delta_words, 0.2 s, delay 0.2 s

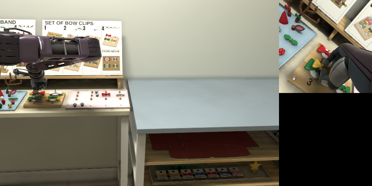R -474 528 1225, -10 99 -5, -14 4 99, 1, tips 14 27 91, 15 46 92, 6 36 59, -8 34 52, -18 34 47. Base. Camera 578, 1 38 92, 100 -3 0

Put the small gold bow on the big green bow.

R right 1 down 7 away 2 tipaway 0 close 1t500503499i500497499m500500501r500500500l500500500 B500500500
